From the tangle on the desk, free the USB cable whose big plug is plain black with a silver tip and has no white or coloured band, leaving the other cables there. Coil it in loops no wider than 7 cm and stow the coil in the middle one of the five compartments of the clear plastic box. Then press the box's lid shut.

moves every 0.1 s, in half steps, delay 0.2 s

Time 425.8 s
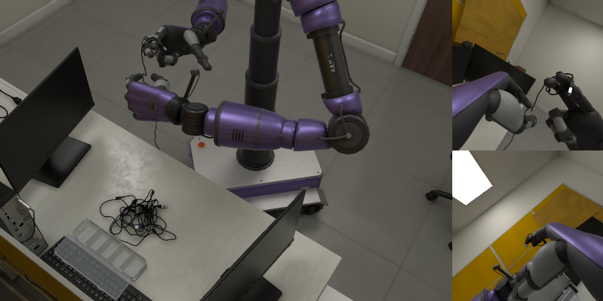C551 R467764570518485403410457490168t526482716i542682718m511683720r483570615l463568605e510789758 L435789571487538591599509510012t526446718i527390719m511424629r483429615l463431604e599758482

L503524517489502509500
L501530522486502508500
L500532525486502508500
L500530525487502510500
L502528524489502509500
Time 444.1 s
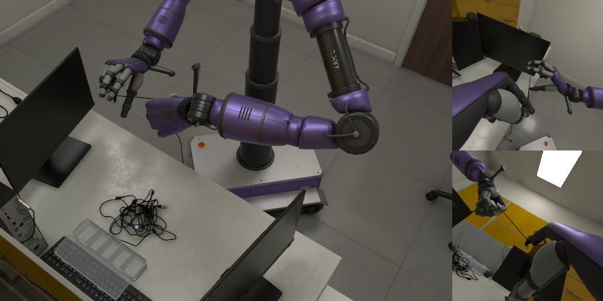C551 R400837586467541415489409461168t526482716i540677720m510686719r483570615l463568605e479780753 L456815563510569571597478508000t513414713i533418717m511420609r482425598l461427589e598746470

R535546549504496495500i503490502m495506499 L485502511472514511500
R542550546504496491500i503493501 L484500512475514512500
R550554541503496489500i503494502 L483500510476516511500
R562554537501496486500i504495501m496506498 L482502512479518512500
R569552533502496483500i504493502 L481502515481518511500
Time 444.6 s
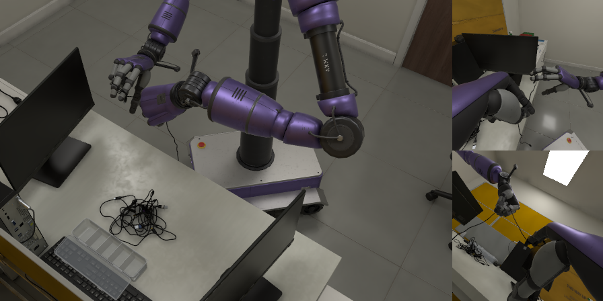C551 R408849599470547417487412455168t526482716i540674720m510685720r483570615l463568605e482780762 L451817564510586549599489500000t513414713i533419717m511420609r482425598l461427589e589751472

R570548527501498481500m497506498 L481502515481518511500
R575544520499498478500i505498500e512506498 L481500515484518512500
R580540512498498476500i505501500m496510498 L481500515485518511500
R581534505498498476500i505503499m495511497 L481500515487518510500
R584528499498496476500i505505498 L479502516489518509500
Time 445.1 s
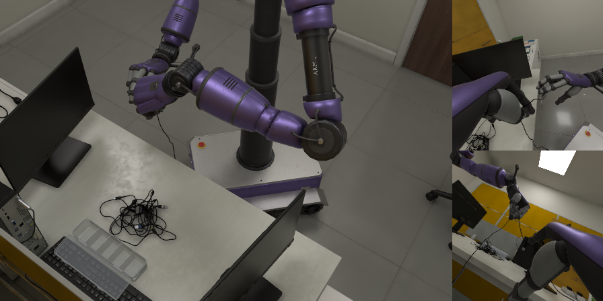C551 R427863606481551416473415455168t526482716i540672722m511681720r483570615l463568605e490782767 L445819567509595531599496484000t513414713i533419717m511420609r482425598l461427589e577756473

R585520492495496475500i504503499 L480502518491516509500
R586512486495498475500i504504499 L480500518493516508500
R588502481494498473500i504505498 L481500515495516507500
R586494477494496473500i504503499 L481500515498516505500
R581486477494496473500i504501499m497505499 L482500517500514504500
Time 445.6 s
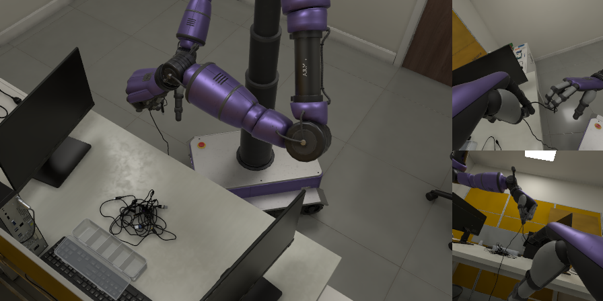C551 R450869604495550413454422458168t526482716i542681719m510686718r483570615l463568605e500785767 L439820570506598519595500468000t513414713i533419717m511420609r482425598l461427589e566758474

R579476477493496474500i504502499m497504499 L482498517503514505500
R576466476493496474500 L484498516506512503500
R570456477491496475500m497503499 L485498515508512502500
R564446476491496475500i503503499e496498505 L485498515510510501500
R557438479490494478500e490496506 L487498514513508502500
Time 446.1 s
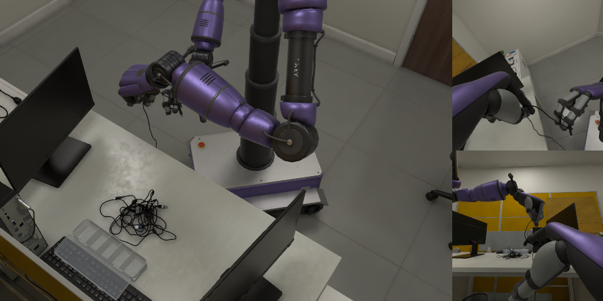C551 R472862597509544410436434461168t526482716i542681719m510685719r483570615l463568605e509786769 L433820575506598518589503455000t513414713i533419717m511420609r482425598l461427589e558758474

R551432481488494479500i503504499m498503500e490496506 L489498513513508502500
R541428484487494480500m498502500 L491496512515506503500
R533422486487494480500i502501500 L489496513517504502500
R524418489485494481500i500499500m499500500 L488496511519504501500
R516416488483496482500i500498501m500499500 L491496512521502500500
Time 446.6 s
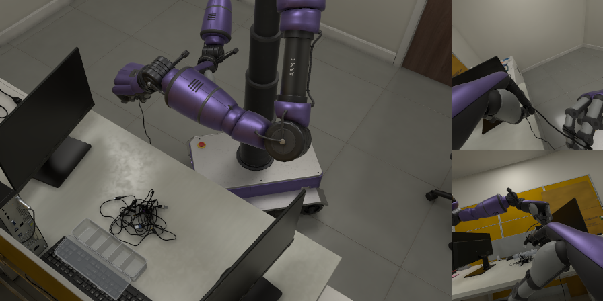C551 R485844592521532408424445464168t526482716i544685717m509686719r483570615l463568605e511785774 L430820579508596528585508447000t513414713i533420717m511420609r482425598l461427589e554757473

R509416491482496485500i500499500 L494498510522500502500
R500414491482496487500m499500500 L497498511523500501500
R491416489478496489500 L497498511526498501500
R484418484477498492500i500498501m500499500 L497498511528494501500
R478424478475502496500i500497502 L503498510529490502500
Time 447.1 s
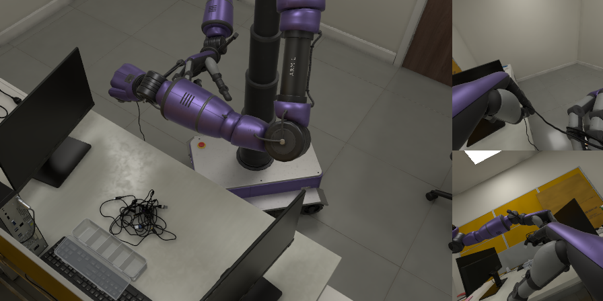C551 R488818588528514405417453469168t526482716i543683718m510684719r483570615l463568605e509784777 L427818584509588547583520448000t513414713i533420717m511420609r482425598l461427589e555758474

R478426469474504503500i500498501 L509496509531488501500
R481434462475508509500i500499500 L515498506528484501500
R483436452478512514500m500500499 L517500502525478500500
R486442451486514519500i500501500 L524500498521476497500
R491442455491516521500i501504499e501512440 L531500494516476496500
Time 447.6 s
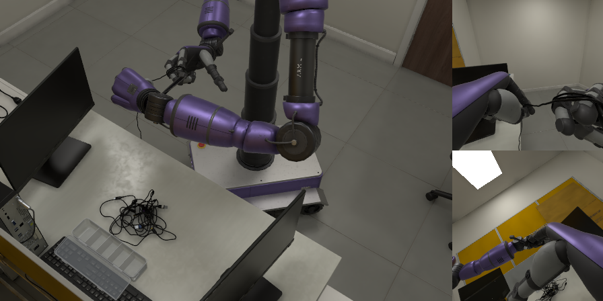C551 R481800581524496403418446482168t526482716i541680719m511682719r483570615l463568605e507787765 L427817587502574567587532462000t513414713i533420717m511420609r482425598l461427589e568762479

R490450466496516521500i501505498m500503500e502508458 L528498493510478494500
R492462482499512514500i501502499 L523500496505482493500
R493476492500506509500m500502500 L517500497503490494500
hold
Ri502505498 L504500500500500500500
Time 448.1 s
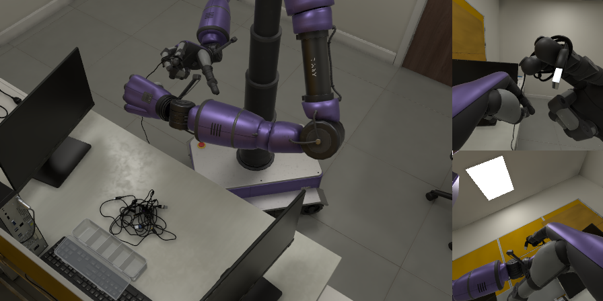C551 R478787572514493401427432494168t526482716i541680719m512682719r483570615l463568605e510789757 L432816586491567574594531484000t513414713i533420717m511420609r482425598l461427589e583761480

R503500501
Ri502506498m499503500 L504498503
hold
Ri502506498
Ri501504499
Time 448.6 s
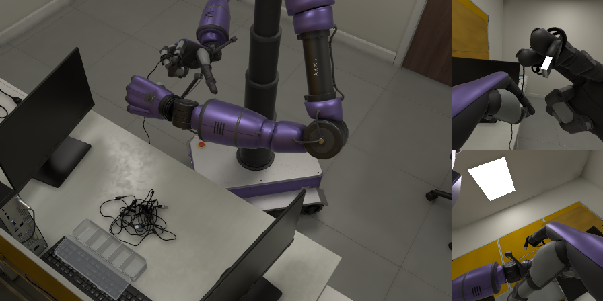C551 R477786571513493401427432495168t526482716i542683718m511684719r483570615l463568605e510789757 L433816586491566574594530485000t513414713i533420717m511420609r482425598l461427589e583761480

Rm499500499
Ri500501500
Ri500499500
Rm499500500
Ri500498501
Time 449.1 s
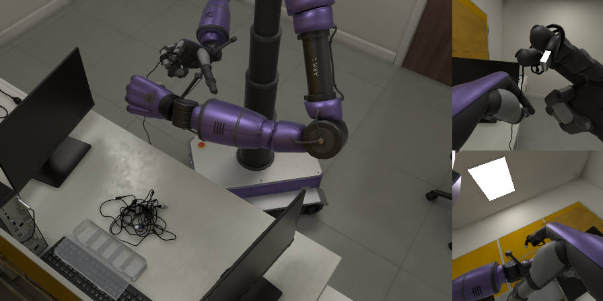C551 R477786571513493401427432495168t526482716i542686717m511684719r483570615l463568605e510789757 L433816586491566574594530484000t513414713i533420717m511420609r482425598l461427589e583761480

Ri499496502m500499501
Ri499497501
hold
hold
Ri502503499
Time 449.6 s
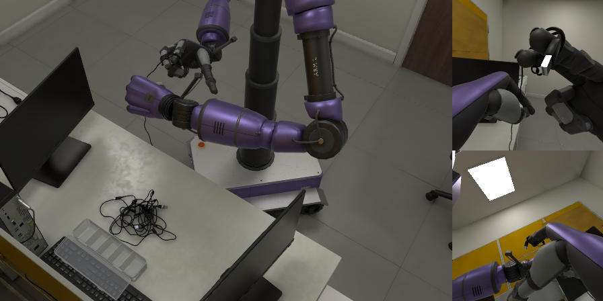C551 R477786571513493401427432495168t526482716i540680719m511682720r483570615l463568605e510789757 L433816586491566574594530484000t513414713i533420717m511420609r482425598l461427589e583761480

Ri502504499
Ri502505498m499503499
hold
Ri501502499
Ri501499501
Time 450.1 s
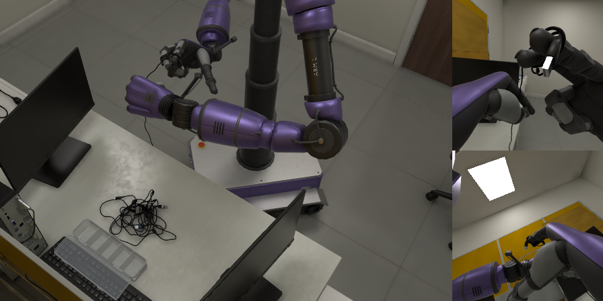C551 R477786571513493401427432495168t526482716i542683718m511683719r483570615l463568605e510789757 L433816586491566574594530484000t513414713i533420717m511420609r482425598l461427589e583761480

Ri501500500
Ri500498501
Ri500499500
Rm501500500
hold
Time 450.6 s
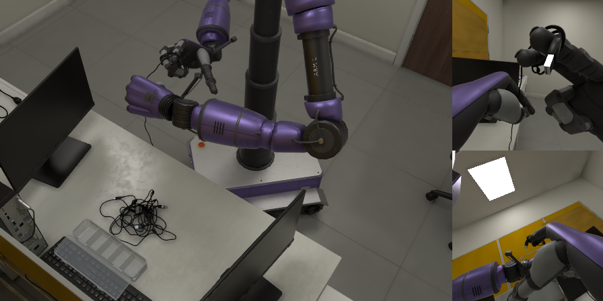C551 R477786571513493401427432495168t526482716i542684718m511684719r483570615l463568605e510789757 L433816586491566574594530484000t513414713i533420717m511420609r482425598l461427589e583761480

hold
Ri502506498m498502499
hold
Ri502507497m498503499
Ri502506498
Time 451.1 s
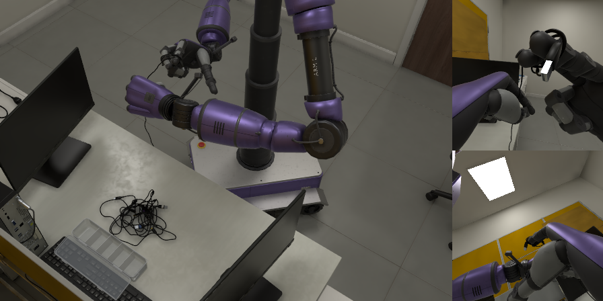C551 R477786571513493401427432495168t526482716i541680719m512682719r483570615l463568605e510789757 L433816586491566574594530484000t513414713i533420717m511420609r482425598l461427589e583761480

hold
Rm498503500
hold
hold
Ri501499500
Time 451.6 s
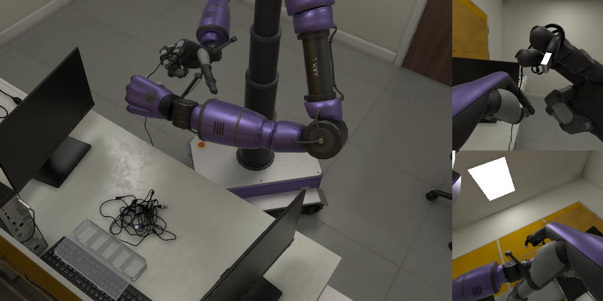C551 R477786571513493401427432495168t526482716i542686717m511684719r483570615l463568605e510789757 L433816586491566574594530484000t513414713i533420717m511420609r482425598l461427589e583761480

hold
Ri501499500m499500500
Rm499501500
hold
Rm499502499
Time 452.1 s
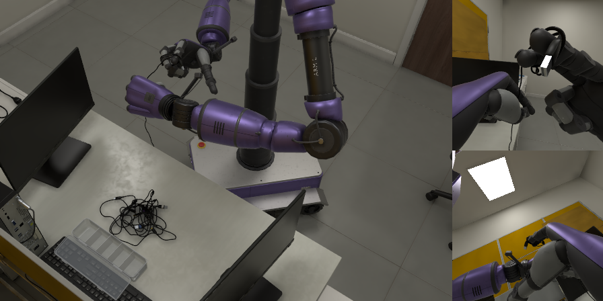C551 R477786571513493401427432495168t526482716i541681719m511682720r483570615l463568605e510789757 L433816586491566574594530484000t513414713i533420717m511420609r482425598l461427589e583761480

hold
Ri502505498m499503499
hold
Ri502506498m499504499
hold
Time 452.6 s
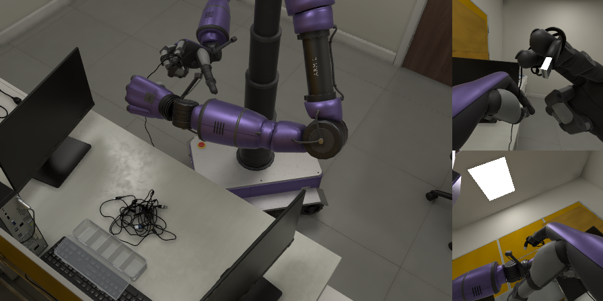C551 R477786571513493401427432495168t526482716i541680719m511682719r483570615l463568605e510789757 L433816586491566574594530484000t513414713i533420717m511420609r482425598l461427589e583761480

Ri502506498
Ri501503499
hold
Ri500499500
Ri500498501
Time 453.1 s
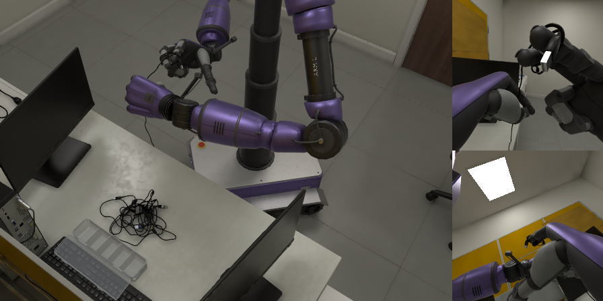C551 R477786571513493401427432495168t526482716i542687717m511685719r483570615l463568605e510789757 L433816586491566574594530484000t513414713i533420717m511420609r482425598l461427589e583761480

Ri500498501m499500501
Ri500498501
Rm499499501
Ri500498501
hold
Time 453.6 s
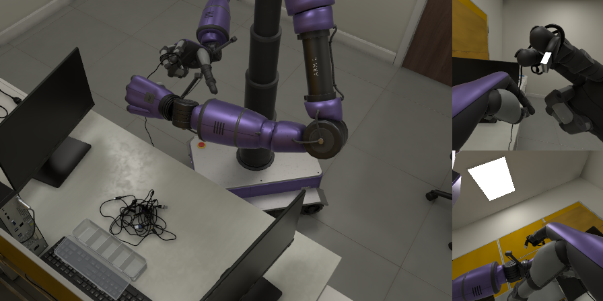C551 R477786571513493401427432495168t526482716i542684718m511684720r483570615l463568605e510789757 L433816586491566574594530484000t513414713i533420717m511420609r482425598l461427589e583761480

hold
Rm500500499
hold
hold
Rm500501500
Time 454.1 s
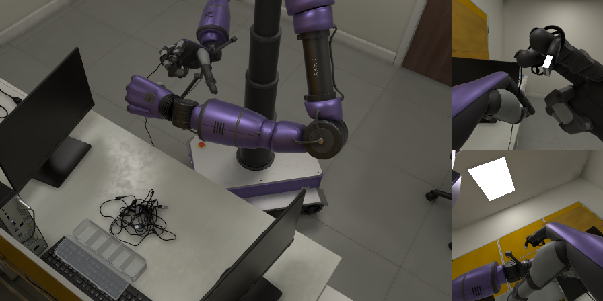C551 R477786571513493401427432495168t526482716i541683718m510683719r483570615l463568605e510789757 L433816586491566574594530484000t513414713i533420717m511420609r482425598l461427589e583761480

hold
Rm501501500
hold
hold
hold
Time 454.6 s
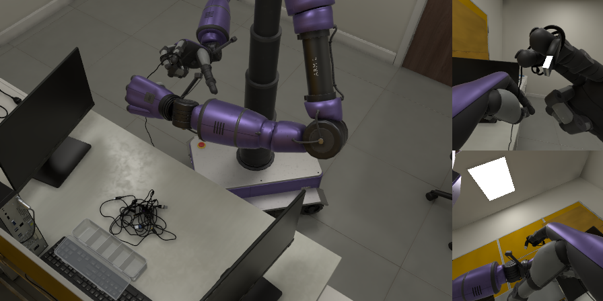C551 R477786571513493401427432495168t526482716i541682718m511683719r483570615l463568605e510789757 L433816586491566574594530484000t513414713i533420717m511420609r482425598l461427589e583761480

hold
hold
Rm499500500
Ri501500500
hold
hold
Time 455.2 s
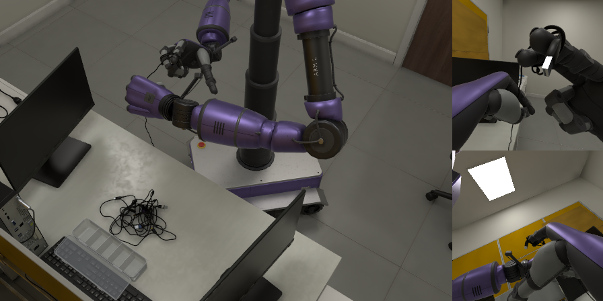C551 R477786571513493401427432495168t526482716i541682718m511683719r483570615l463568605e510789757 L433816586491566574594530484000t513414713i533420717m511420609r482425598l461427589e583761480

hold
Ri500499500
Ri500498500
Ri500498500
Ri500495502
